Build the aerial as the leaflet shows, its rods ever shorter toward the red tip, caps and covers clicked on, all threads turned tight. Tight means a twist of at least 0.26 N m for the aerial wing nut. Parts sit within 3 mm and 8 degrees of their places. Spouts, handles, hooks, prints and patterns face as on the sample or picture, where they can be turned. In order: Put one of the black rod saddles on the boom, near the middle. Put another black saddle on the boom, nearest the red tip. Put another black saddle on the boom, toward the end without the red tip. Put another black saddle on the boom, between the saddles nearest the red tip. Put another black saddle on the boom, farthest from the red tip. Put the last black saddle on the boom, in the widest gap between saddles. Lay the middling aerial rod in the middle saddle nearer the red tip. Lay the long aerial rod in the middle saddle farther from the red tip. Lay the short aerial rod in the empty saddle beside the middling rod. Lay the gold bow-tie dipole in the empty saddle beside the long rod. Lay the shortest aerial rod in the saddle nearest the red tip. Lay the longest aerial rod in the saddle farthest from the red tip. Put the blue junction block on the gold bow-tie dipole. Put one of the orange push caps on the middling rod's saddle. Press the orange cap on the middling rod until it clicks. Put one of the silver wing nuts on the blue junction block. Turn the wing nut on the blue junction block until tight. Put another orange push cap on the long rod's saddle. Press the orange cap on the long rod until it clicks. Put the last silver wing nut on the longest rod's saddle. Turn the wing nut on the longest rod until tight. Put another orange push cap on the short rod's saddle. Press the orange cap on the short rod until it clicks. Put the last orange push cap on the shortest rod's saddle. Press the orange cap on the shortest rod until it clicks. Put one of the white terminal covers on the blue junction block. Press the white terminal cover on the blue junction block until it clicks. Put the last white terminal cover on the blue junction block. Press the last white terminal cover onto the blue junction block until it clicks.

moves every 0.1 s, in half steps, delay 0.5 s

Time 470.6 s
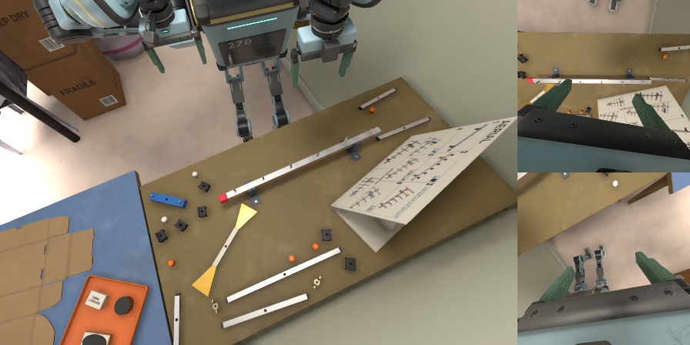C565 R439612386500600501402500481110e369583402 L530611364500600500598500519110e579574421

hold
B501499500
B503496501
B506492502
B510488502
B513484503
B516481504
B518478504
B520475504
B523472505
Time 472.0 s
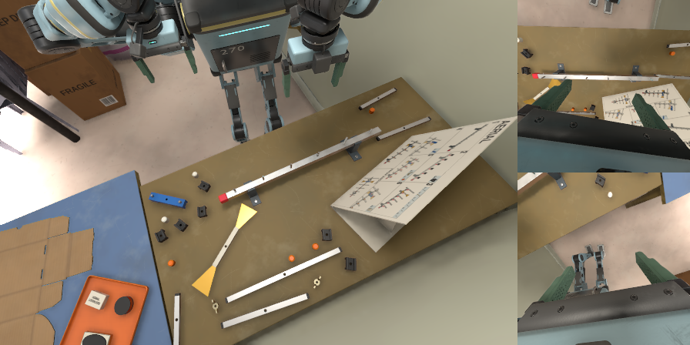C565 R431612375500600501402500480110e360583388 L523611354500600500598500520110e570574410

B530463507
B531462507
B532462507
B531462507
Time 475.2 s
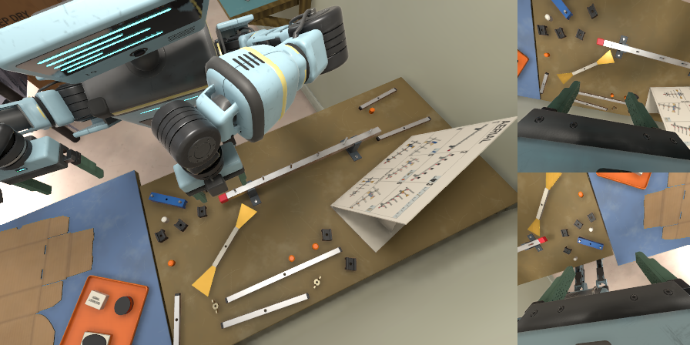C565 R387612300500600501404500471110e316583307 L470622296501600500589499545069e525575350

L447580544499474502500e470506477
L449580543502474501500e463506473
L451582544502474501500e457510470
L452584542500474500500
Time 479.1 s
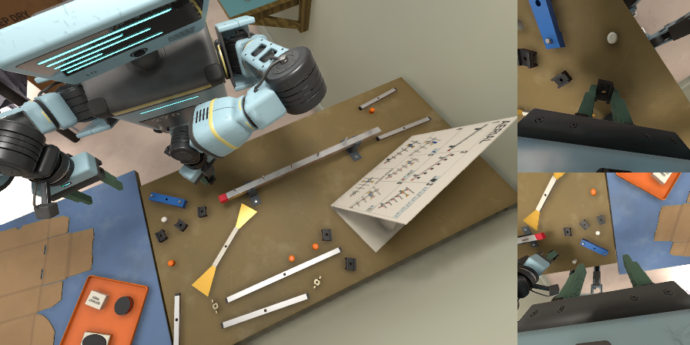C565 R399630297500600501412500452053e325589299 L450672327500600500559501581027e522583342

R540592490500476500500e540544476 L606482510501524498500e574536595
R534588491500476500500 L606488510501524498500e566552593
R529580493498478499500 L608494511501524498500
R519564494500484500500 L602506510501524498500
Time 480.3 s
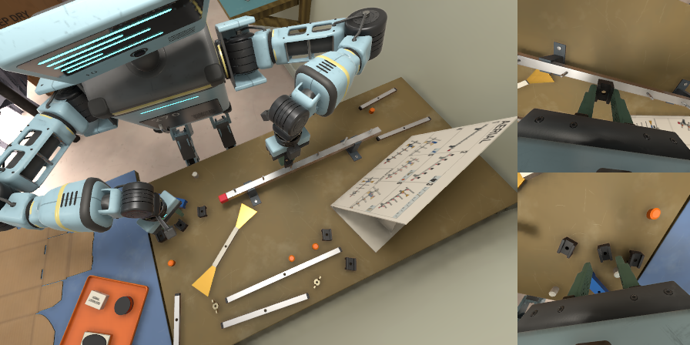C565 R419678292499600501443500418043e344610286 L512663333500600500591500541027e562605393

L499510497
L499518497501502498500
L501516498
L500512500500500500500
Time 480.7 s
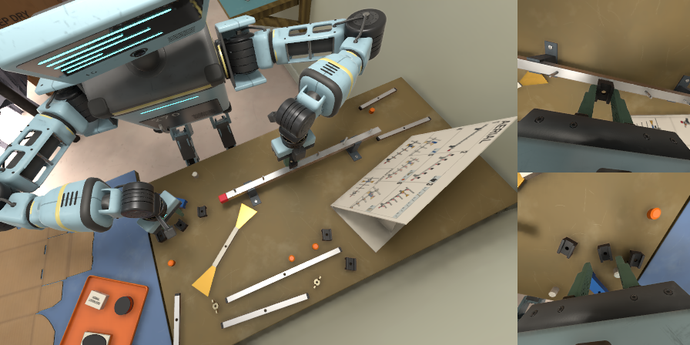C565 R418678292499600501442500418043e344610286 L514664333500600500592500540027e562606394

L500508500
L500506500
L500506500
L500508500
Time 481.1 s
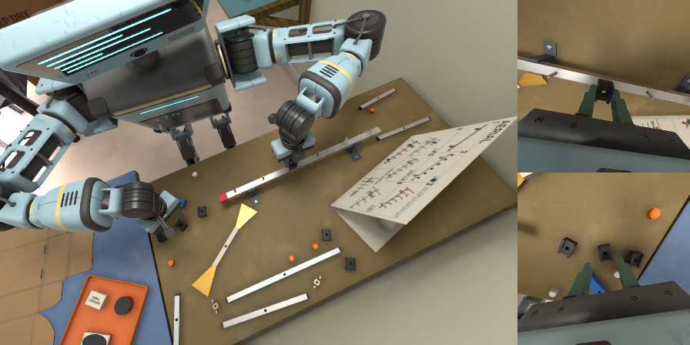C565 R418678292499600501442500418043e344610286 L514667333501600501592499539027e562606393

hold
hold
hold
L500510500e500496500
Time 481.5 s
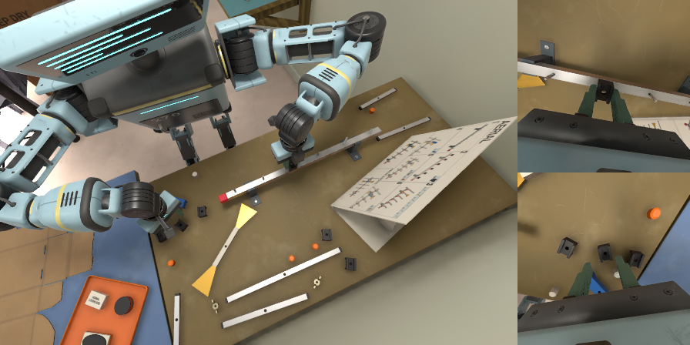C565 R418678292499600501442500418043e344610286 L514668333500600500592500539027e562607393

L500520500
L500522500
L500520500
L500516500
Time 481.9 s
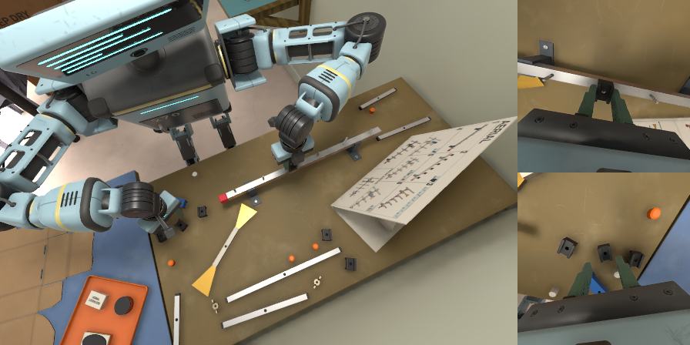C565 R418678292499600501442500418043e344610286 L514669333500600500592500539027e562607393

L500510500
L500506500
hold
hold
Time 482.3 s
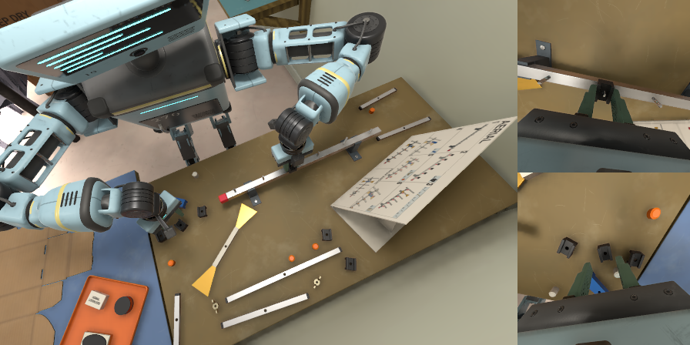C565 R418678292499600501442500418043e344610286 L514674333500600501592500539027e562608392

L500504500502500501511
hold
hold
hold
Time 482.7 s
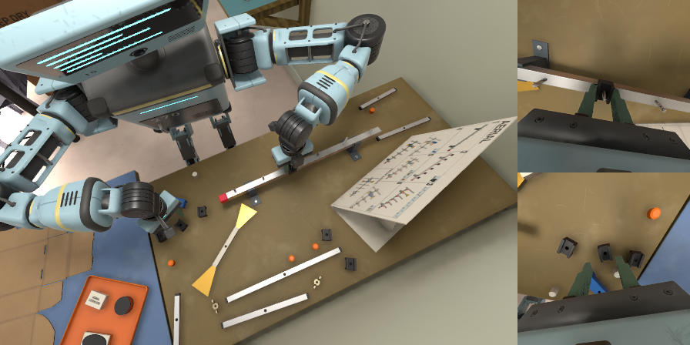C565 R418678292499600501442500418043e344610286 L514674333500600500592500539027e562608392

hold
hold
R498518495
R497538494
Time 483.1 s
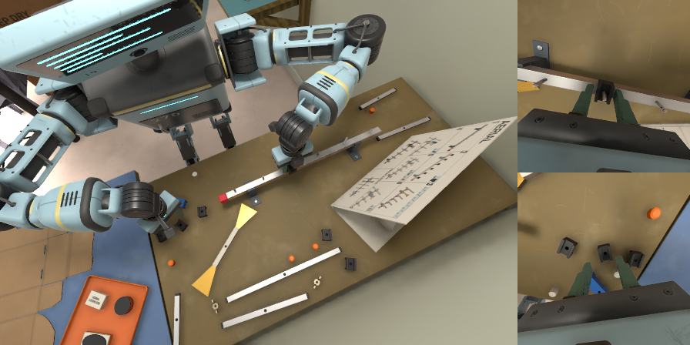C565 R418678292499600501442500418043e344610286 L513675333500600501592500539038e562608392

R498544495
R499542497
R500534500
R500526500
R500514500
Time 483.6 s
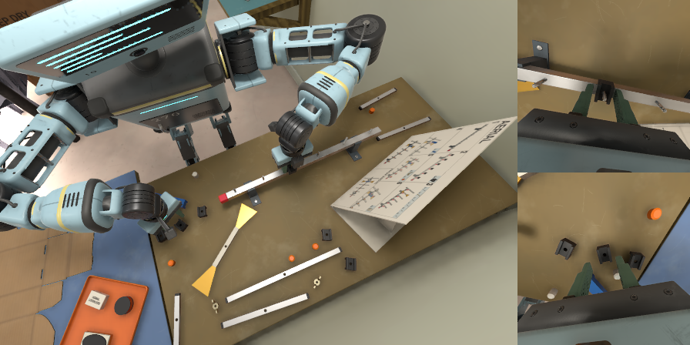C565 R418683291499600501442500418043e344612286 L513675333500600501592500539038e562608392

hold
hold
R500500500501500498460
R500500500501500498460
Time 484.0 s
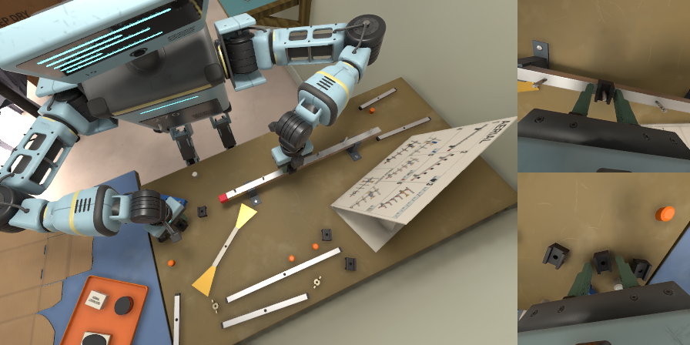C565 R418689291499600501442500418043e344617286 L513675333500600501592500539038e562608392

R500500500500500500465
hold
hold
hold
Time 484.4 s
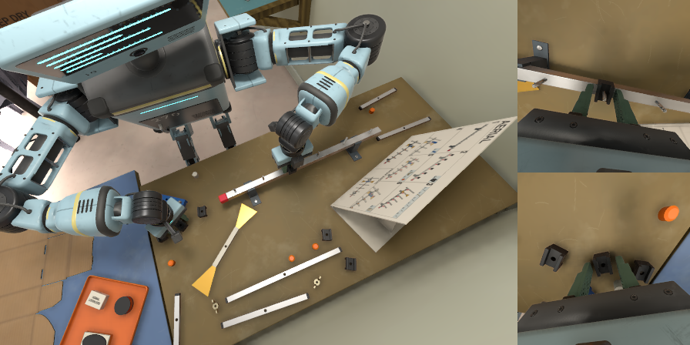C565 R418690291500600501442501418035e344617286 L513675333500600501592500539038e562608392

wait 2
R501472498500502500500e502478501 L504480493498496499500
R506446501500504500500 L510460482496492498500
R528434515500512500500 L521456457495482497500e494480485
R555434528500520500500 L535466432493474496512e489476469
R577442535500526500500 L543474414491470495500e489478462
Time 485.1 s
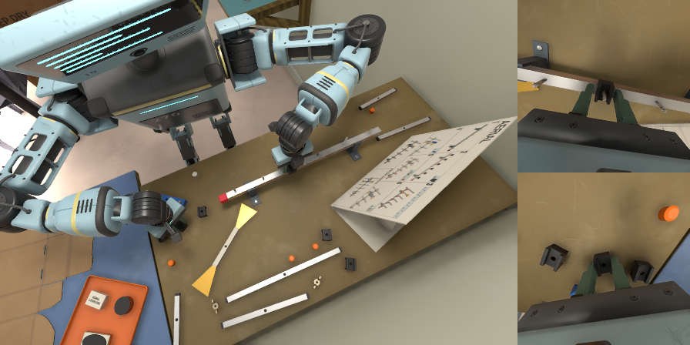C565 R418690291500600501442501418027e344617286 L513675333500600501592500539038e562608392

R585450540500528500500 L547482410489468494500e486482456
R586456543500526500500 L547488410490468492500
R588460543500526500500 L546490411491468491500
R591466543501526498500 L546494411491468491500
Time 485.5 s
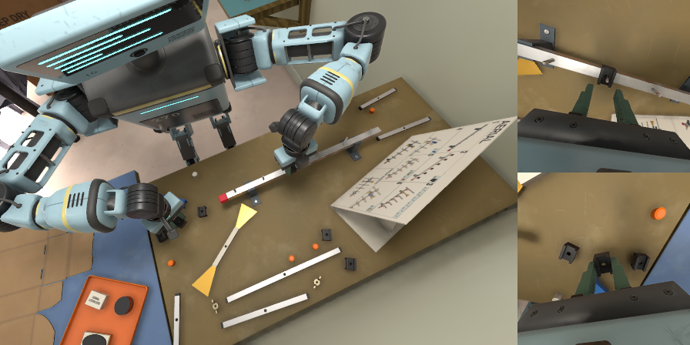C565 R424677294500600501435500424027e349609286 L518667324502600497586499551040e561605389

R591470543501526498500e590476522 L549500410491468491500
R587478541500526500500 L548504412493468492500e470494438
R579486539498524499500 L548508412493468492500e465494435
R560502528499518497500 L549512410492468489500
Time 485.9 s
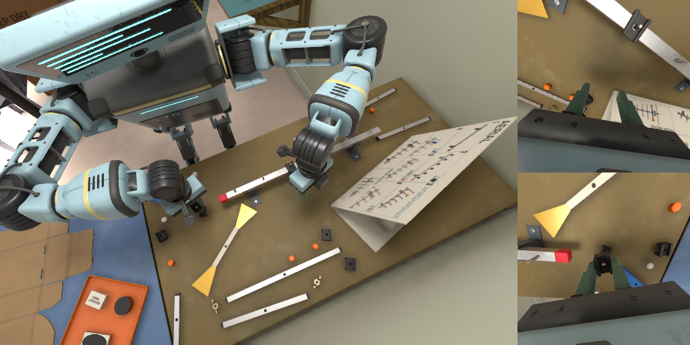C565 R443667303499600501421500439027e369603286 L528663305509599492572499570050e557601378

R536514517501512498500 L549520415494468490500
R517512507 L548528417494468490500
L548536421495468488500
L544546433497470489500
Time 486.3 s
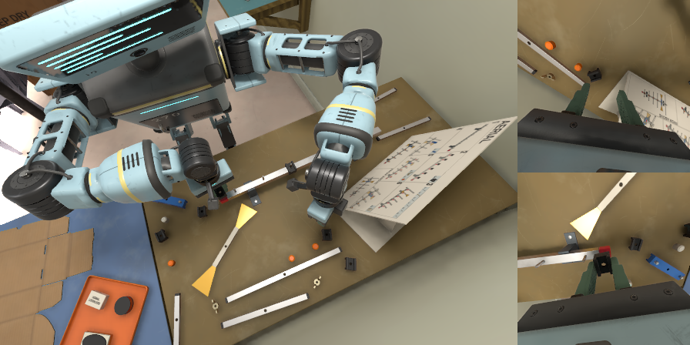C565 R463662313499600501410500457027e389599292 L540664283518598491550499587050e551600364

R500500500 L536552447497474489500
L523550467499480490500
L513542484499486493500
L506524494497492496500
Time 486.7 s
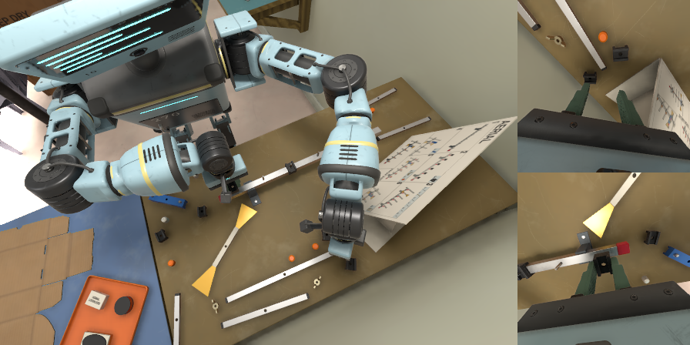C565 R467664314500600501408500460027e393600294 L549669267527596492530499595050e540606348

hold
hold
R498510499
R498520499 L500502500
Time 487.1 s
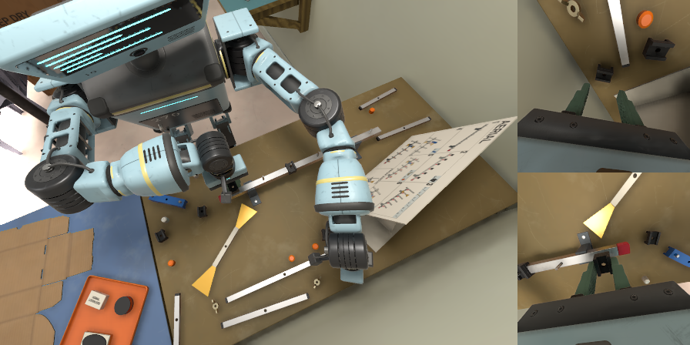C565 R467664314500600501408500460027e394601294 L555679259534594497514499599050e529615337

R500518500
R500512500
R500508500
R500508500
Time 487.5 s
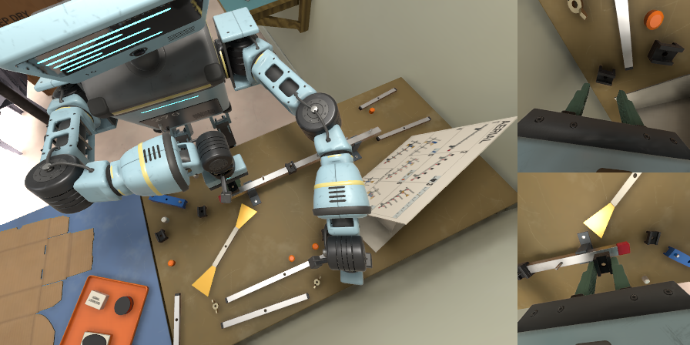C565 R467665314500600501408500460027e393601294 L555680259534594496513500599050e529615337

R500508500
R500506500
hold
hold
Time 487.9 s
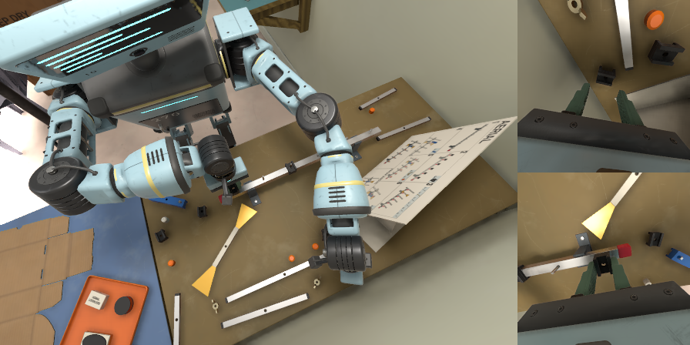C565 R467668314500600501408500460027e394603293 L555681259534594496513500599050e529615337

R500510500
R500520500
R500524500
R500522500
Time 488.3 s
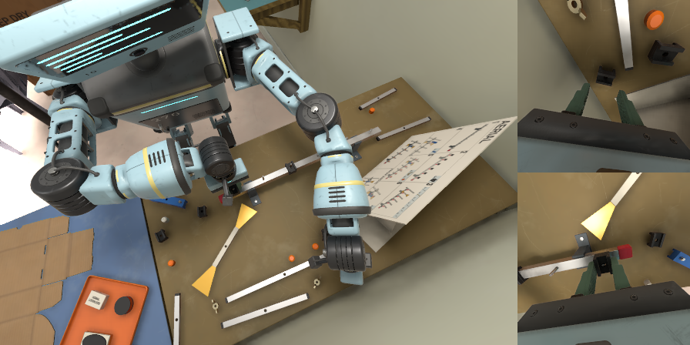C565 R467669314500600501408500460027e394603293 L555681259534594496513500599050e529615337

R500516500
R500510500
hold
hold
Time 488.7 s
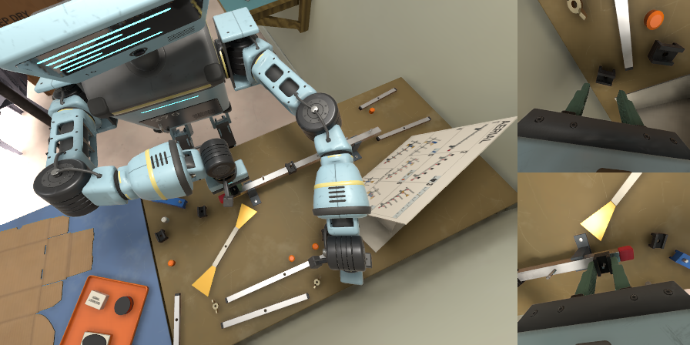C565 R467673314500600501408500460027e394605293 L555681259534594496513500599050e529615337

R500504500500502500511
hold
hold
hold
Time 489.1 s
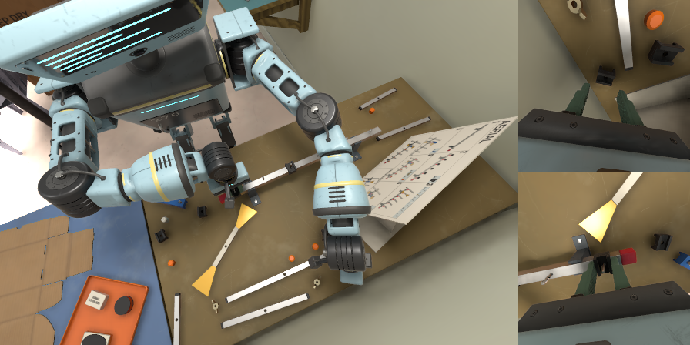C565 R467674314500600501408500460027e394606293 L555680259534594496513500599050e529615337

hold
hold
L498518499500502500500
L498536499
L500544500500502500500
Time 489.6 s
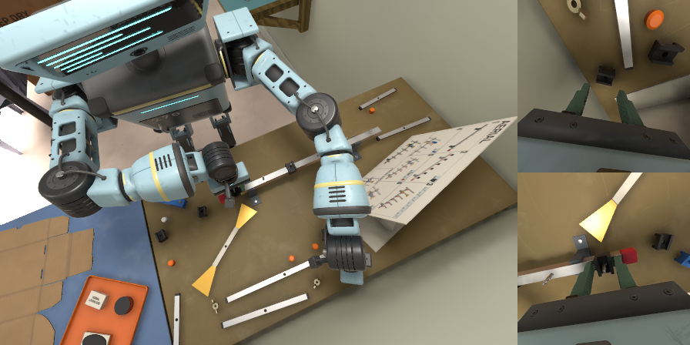C565 R467674314500600501408500461037e394606293 L555681259534594496513500599050e529615337

L501540498
L500532500
L498526499
L500514500
hold
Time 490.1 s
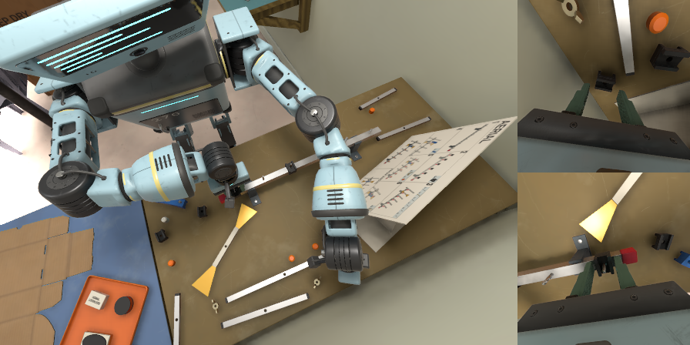C565 R467674314500600501408500461037e394606293 L555687259534594495514500599050e529619337

hold
hold
L500500500500500500460
L500500500500500500460
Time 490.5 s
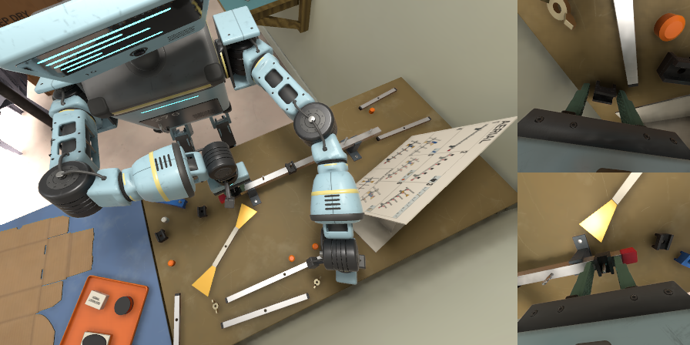C565 R467674314500600501408500461037e394606293 L555692259534594495515500599050e528622336

L500500500500500500460
L500500500500500500490
L500500500500500500490
L500500500500500500490
hold
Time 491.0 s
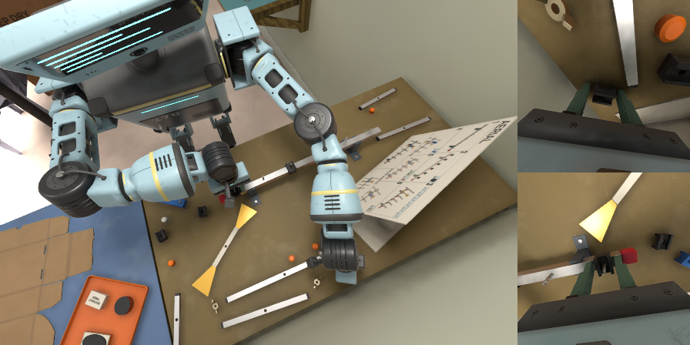C565 R467674314500600501408500461037e394606293 L555692259534594495515500599035e528622336

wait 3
R496480498 L498472499
R490458497499502502506 L499442502500498500500
R471444491500508500500 L497418514500488500500
R448446483500512500500 L494410531502478501500
R429466472500514500500 L491410550502476501500
R416490470500514500500e416486479 L488420568500474500500e545432552
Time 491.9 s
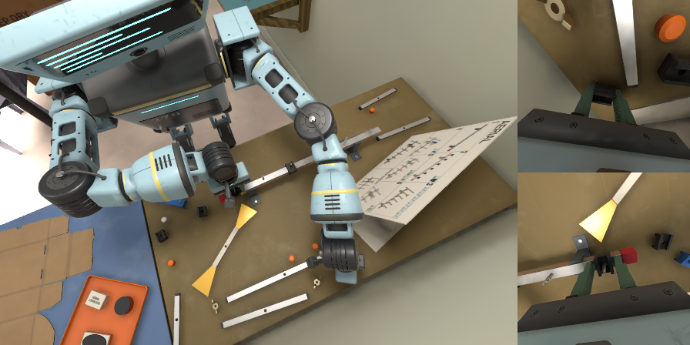C565 R467674314500600501408500461038e394606293 L555692259534594495515500599034e528621336

R416516470500514500500e417498482 L487432582500474500500
R422536471500514500500 L486440593502474501500
R436552476502512501500 L486450597502474501500
R451556482501512503500 L487458600502474501500
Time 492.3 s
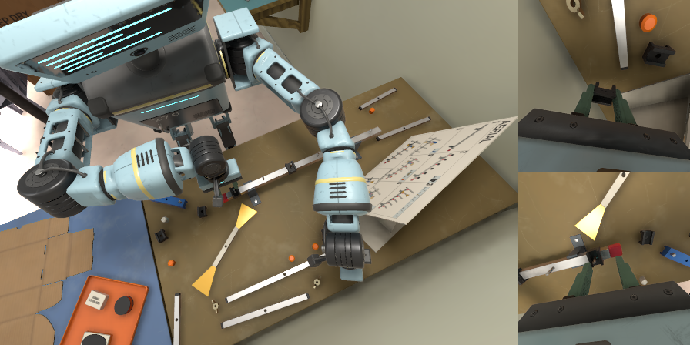C565 R459663311500600501406500467043e383600290 L554674263534594499504500600034e534609342

R472548489499510502500 L490462602502474501500
R485538494500506500500 L491468604502474501500
R494522499 L492474607502478501500e536490581
R498508499 L492478607502482501500e534496584
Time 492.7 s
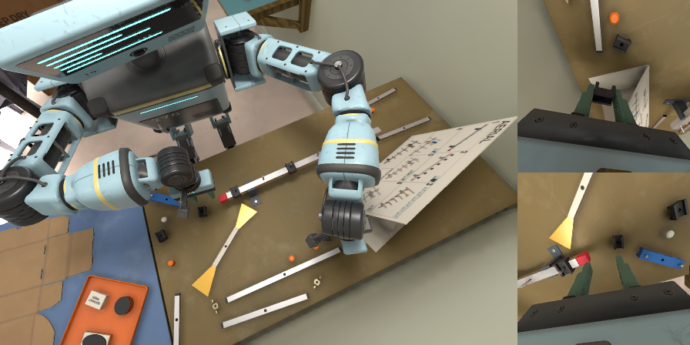C565 R441668305500600501403500477043e366602286 L551659282534594505485500599034e545597357

L496484607502488501500e532506588
L501490607e532528591
L504496609e532548595
L510502606
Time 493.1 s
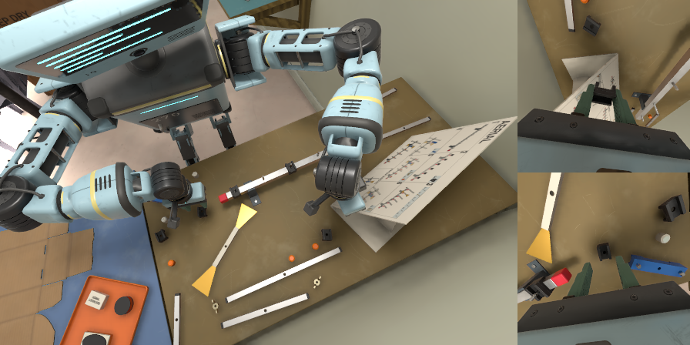C565 R435678303500600501401500483043e362607285 L548651304533594511467500594034e554594374

L521514603
L531528597e513574598
L543542576
L549554552
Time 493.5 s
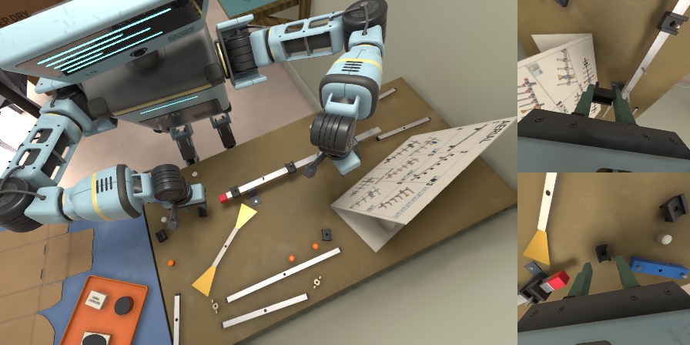C565 R435678303500600501402500483043e362607285 L548648327532594514460500592034e561599394

L538552523
L525542504
L513524498
hold
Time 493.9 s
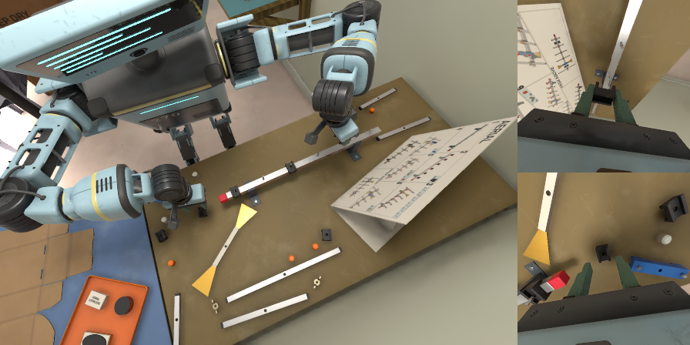C565 R435678303500600501402500483043e362607285 L553652349531594514460500592034e563613415

hold
hold
L498508499
L498516499498500499500
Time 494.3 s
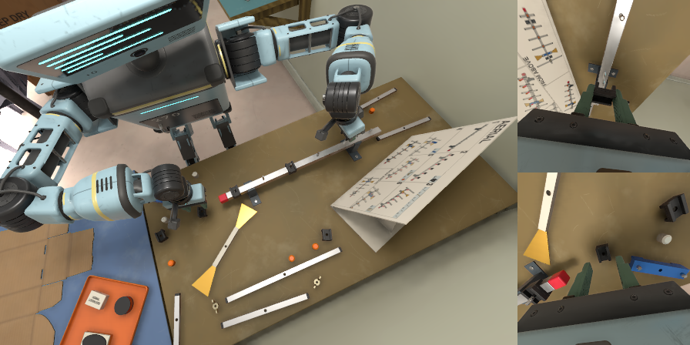C565 R435678303500600501402500483043e362607285 L560662353531594515460499592034e562618420

L500518500
L499514502
L500512500
L500512500
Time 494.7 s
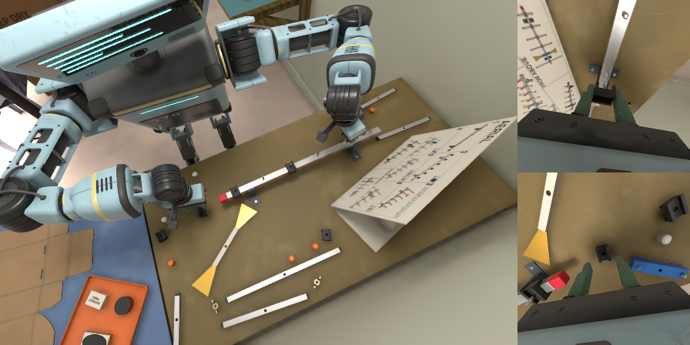C565 R435678303500600501402500483043e362607285 L560663353531594514460499592034e562618420

L500514500
L500518500
L500520500
L500522500
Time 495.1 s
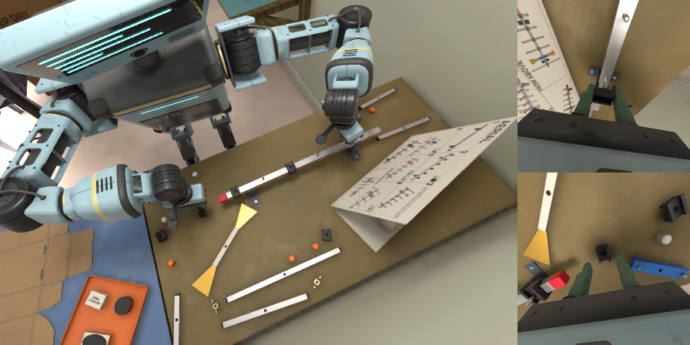C565 R435678303500600501402500483043e362607285 L560666353532594514460500592034e562619421

L500522500
L500520500
L500520500
L500520500
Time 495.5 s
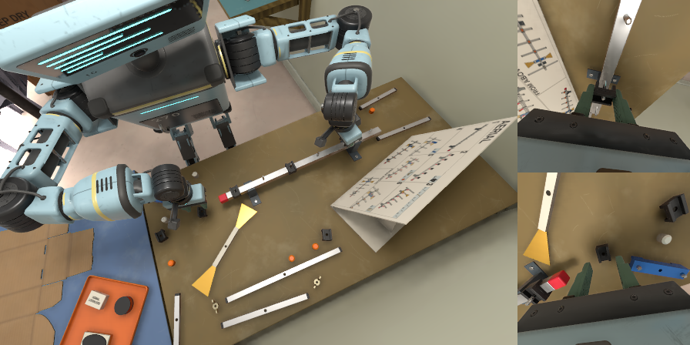C565 R435678303500600501402500483043e362607285 L560670353532594514460500592034e562619421

L500516500
L500510500
hold
hold
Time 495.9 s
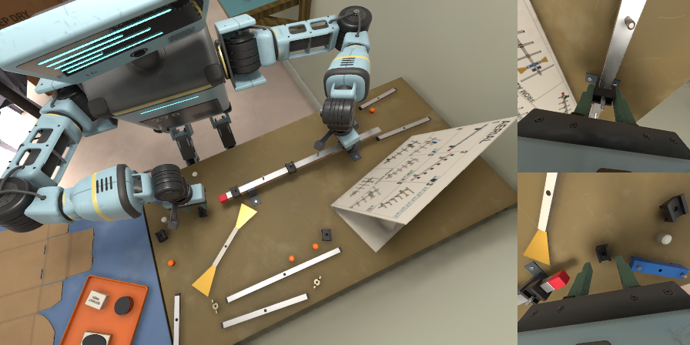C565 R435678303500600501402500483043e362607285 L560675353532594514460500592034e562620421

L500504500500500500511
hold
hold
hold
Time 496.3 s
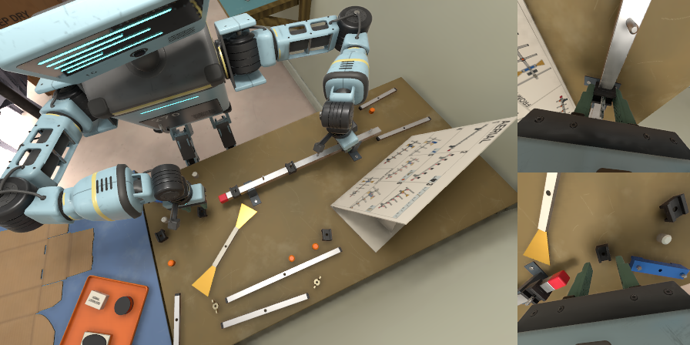C565 R435678303500600501402500483043e362607285 L560677353532594514460500592034e562620420

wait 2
R500518500500502500500
R500538500
R498544499500502500500e510520499
R498542499e505516498
R500534500
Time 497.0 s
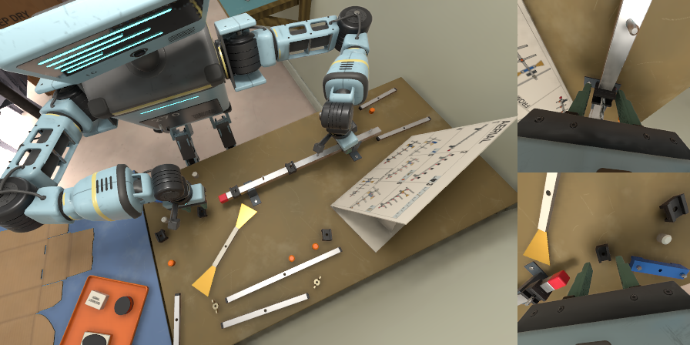C565 R435678303500600501402500483043e362607285 L560677353532594514460500592045e562620420

R500524500
R500514500
hold
hold
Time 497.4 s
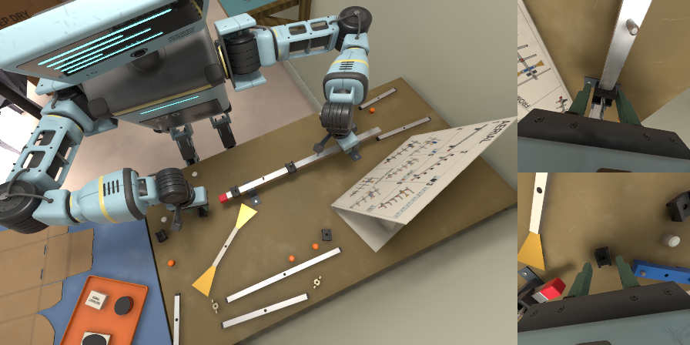C565 R435687303500600501401500484043e363611285 L560677353532594514460500592045e562620420

hold
R500498500500500500460
R500500500500500500460
R500500500500500500460
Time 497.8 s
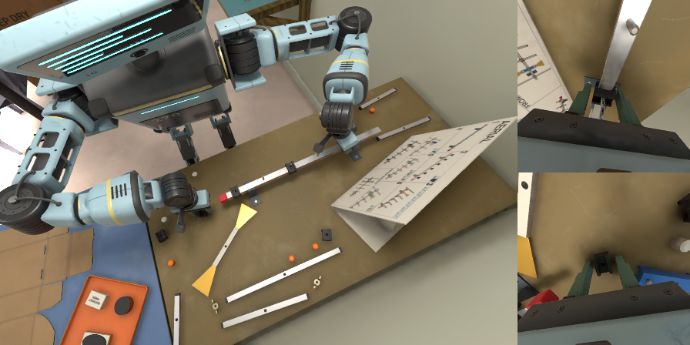C565 R435690303500600501401500484043e364613285 L560677353532594514460500592045e562620420

hold
hold
hold
hold
hold
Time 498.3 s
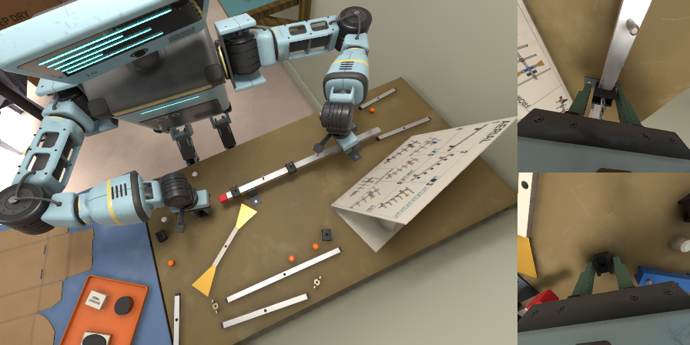C565 R435690303500600501401500484027e364613285 L560677353532594514460500592045e562620420

R500478500 L500472500
R500452500 L496444495499500502500
R493432505 L478428479497500510500
R484422509 L458428461494500515500
R477414513500498500500e474444511 L443430446492500519500
R475414516e473446512 L436438438491500520500e502454442
R477420517e475458512 L432444433491500520500
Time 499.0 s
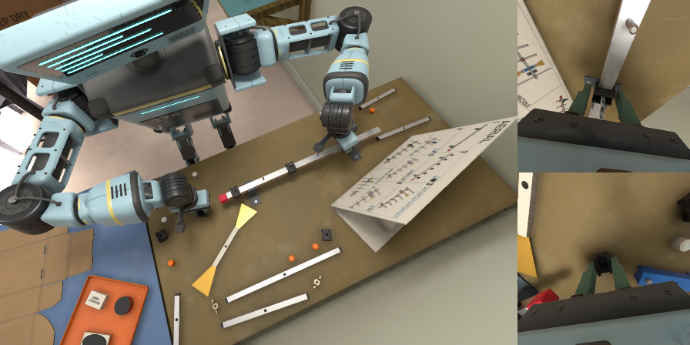C565 R435685303500600501401500484027e363610285 L560671353531594513460500592045e562619420

R479430514e475462512 L430448432492500519500
R481448510e481472510 L432458433492500519500
R486466508 L436470438493500517500
R493484505 L451492453494500515500
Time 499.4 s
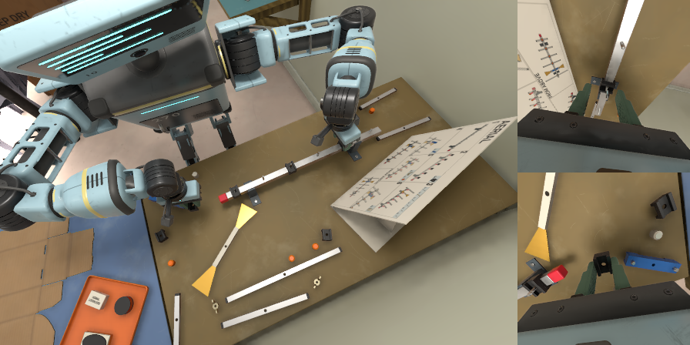C565 R431669305500600501401500483027e357599287 L550658344520598509460500592045e563612410

L469510469496500511500
L487512486
hold
R500500500500498500500 L500500500
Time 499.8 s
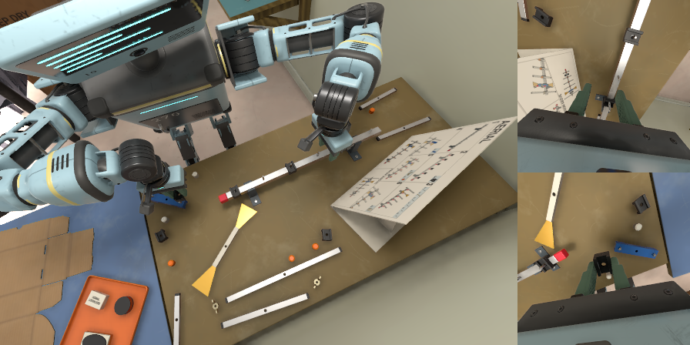C565 R427656308500600501401500483027e353593289 L535647329507600503460500592045e562603396

hold
hold
hold
B500503502
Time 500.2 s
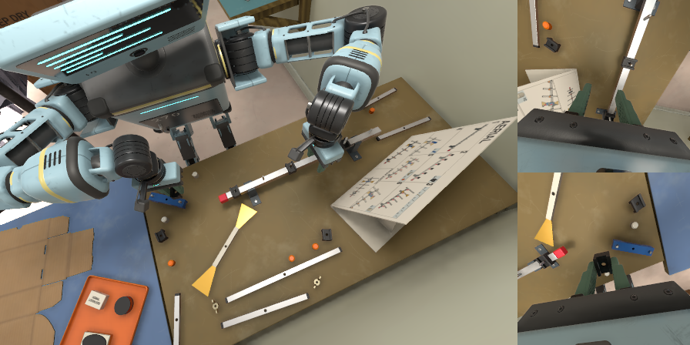C565 R426654308500600501401500483027e352593289 L529648324500600501460499592045e561603393

B502508504
B503513507
B505518511
B506523514
B506527516
